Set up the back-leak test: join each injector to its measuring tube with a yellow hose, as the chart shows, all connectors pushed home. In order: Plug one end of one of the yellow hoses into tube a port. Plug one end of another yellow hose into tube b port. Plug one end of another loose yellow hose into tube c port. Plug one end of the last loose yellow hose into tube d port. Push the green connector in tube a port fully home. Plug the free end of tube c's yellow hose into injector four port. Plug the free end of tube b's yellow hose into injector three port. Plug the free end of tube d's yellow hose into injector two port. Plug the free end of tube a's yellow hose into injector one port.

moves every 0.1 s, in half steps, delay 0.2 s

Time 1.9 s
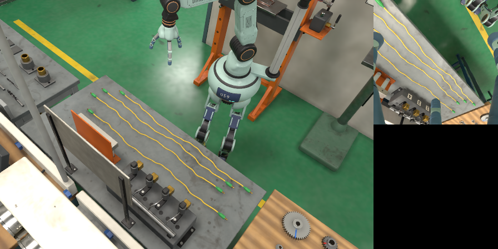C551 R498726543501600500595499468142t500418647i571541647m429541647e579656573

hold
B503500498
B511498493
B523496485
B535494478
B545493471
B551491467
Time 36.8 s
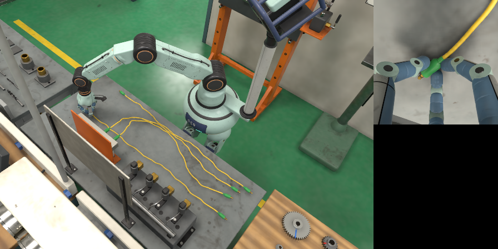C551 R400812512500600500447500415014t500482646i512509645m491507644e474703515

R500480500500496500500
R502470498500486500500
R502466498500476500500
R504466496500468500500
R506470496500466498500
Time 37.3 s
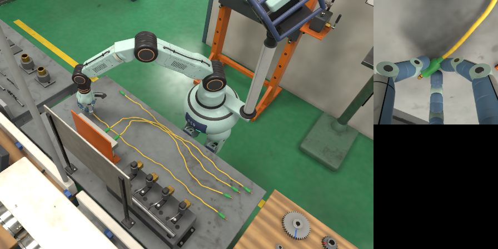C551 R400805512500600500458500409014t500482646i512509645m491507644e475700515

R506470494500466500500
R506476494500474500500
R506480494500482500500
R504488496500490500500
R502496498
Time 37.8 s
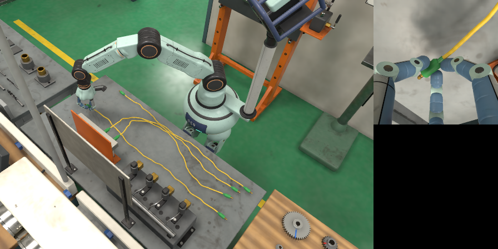C551 R402799510500600500480500402014t500482646i512509645m491507644e478695515

hold
hold
R506490494500490498500
R515478489500478498500
R523470485502466500500
R527468483502454500500
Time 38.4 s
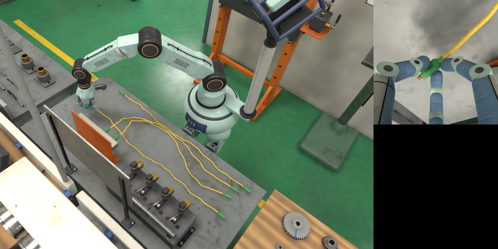C551 R403797509501600500487500401014t500482646i512509645m491507644e480693514

R527468479500446500500
R525472479500444498500t500511495i491492494m507494496
R525474479500442498500t500510496i492493495m506495497
R527476477500442498500t500511495i490492494m508494495
R527480475500442498500t500513494i489491493m509493494
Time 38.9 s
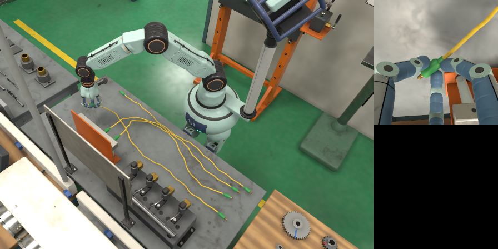C551 R410788504500600500533500406013t500482646i511509645m491507644e487685512

R529484475502442498500i488490493m510493494
R531488472502442498500t500512495i490491494m508494495
R534492468500444498500t500511495i492492495m507495496
R538494460500448498500t500510496i493493496m505495497
R540498450500454500500
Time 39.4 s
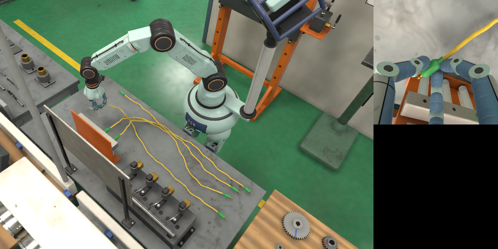C551 R419784496501600501581500441012t500482646i510509645m492507643e493679508

R535502444500474500500
R527504443
R516506457
R507506472498500500500
R501502486
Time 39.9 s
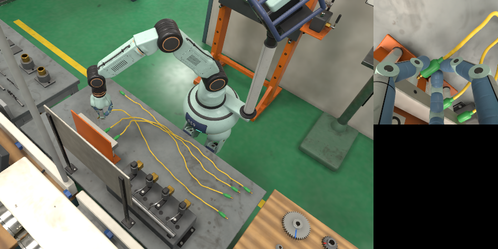C551 R427784482501600502592500460012t500482647i511509645m492507644e498677503

hold
R500500500
hold
hold
R496500496500496500500
R492502492500494500500
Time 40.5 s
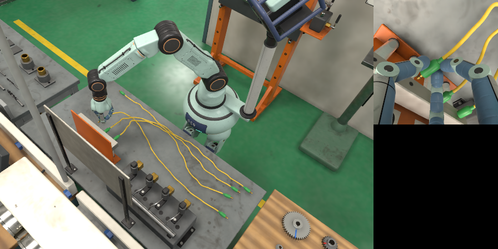C551 R427785480501600501592499461012t500482647i511509645m492507644e498677502

R492502490500496502500
R492500490498498502500
R492500490
R492500490
R492500490
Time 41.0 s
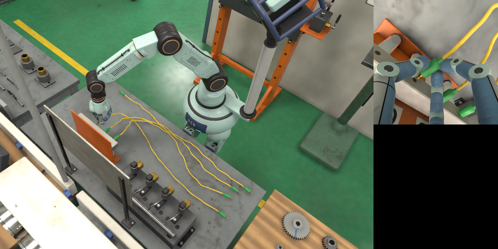C551 R425785478500600500593500463012t500482647i511509645m492507644e497678501

R492500492
R494500494
hold
Ri492492495m506494497
Rt500512495i490491494m507493496
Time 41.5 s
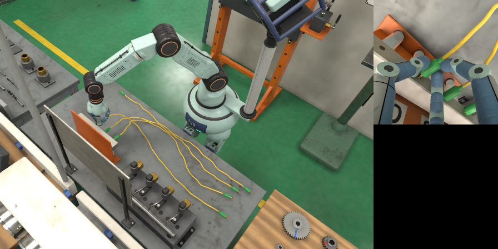C551 R424785476500600500593500463012t500482647i511509645m493507644e496680500

Rt500516493i486489491m511491493
R494500494t500520490i481486487m516488488
R489500487t500521489i481486486
R485500481i480486486m516488487
R485500481
R485500481
R487500481
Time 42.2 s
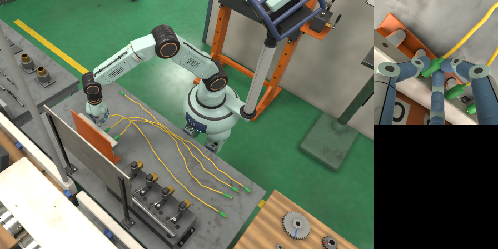C551 R422785474501600500593499463011t500483647i511510645m498508642e494682499

hold
R491500486
R496500492
R500500498
R504500502
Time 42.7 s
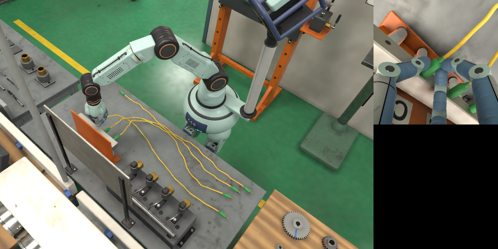C551 R422785474501600500593500463011t500483647i511510645m500509641e494682499

R504500502
R504500502
hold
hold
Rm512489490
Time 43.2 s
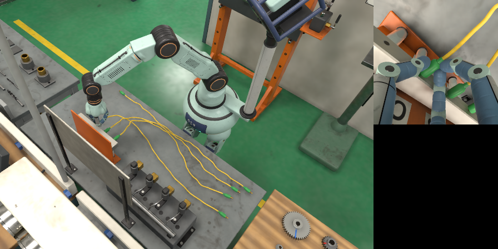C551 R422785474500600500593500463010t500483647i509509645m498508642e495681499

Rt500514493i488490491m506493495
Rt500502497i501497498m493501501
Rt500493500i511503502m483506505
R502500502t500492500i513504502m481507505
Rt500493501i514505503m479507506
Rt500497500i512504501m480506504
R498502496i509502501m480505504
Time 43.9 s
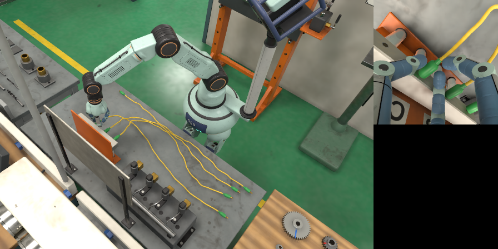C551 R423785476500600500593500464029t500474647i520513646m489513644e495680500

R498502496t500501500m479505504
R502502498m479505504
R506500502t500499500i503501500m476505504
R511492511t500498500i501501500m477504503
R515484519i497500500m480501502
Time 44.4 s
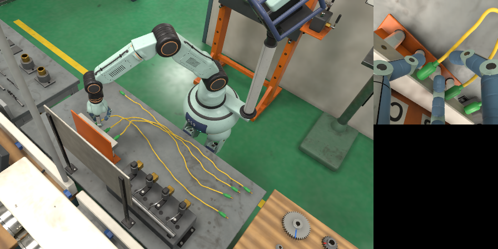C551 R424784477500600500593500464039t500475647i527514647m480517646e496679501

R515482529i496499500m487498501
R514482543502504500500i496499500m508496499
R513488565502520500500m514496499
R514496583500538500500m514497499
R514504585500550498500m508498499
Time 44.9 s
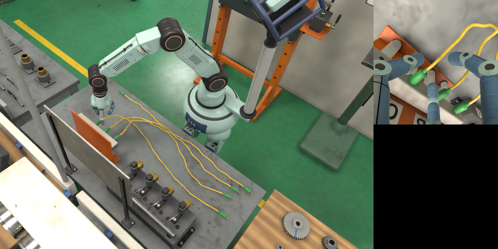C551 R428780487500600500591500458044t500473647i524514647m468515648e501673505

R512508577500556498500
R509512569500558500500
R509514563502558500500
R509514561502558500500
R507516558500558500500
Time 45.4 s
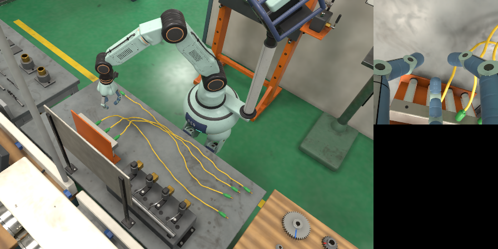C551 R431783507500600500558500418039t500473647i523514647m476514647e502670513

R507516556500556500500
R507516556500556500500
R507518556500556500500
R507520556500556500500
R509522561500558500500
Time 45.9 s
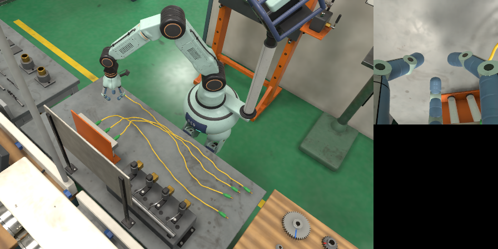C551 R433788525500600500501500400039t500473647i523514647m476514647e501670519

R509524565502558500500
R509528569502556500500
R509534569500550500500
R507538562500536500500
R507540552500520500500
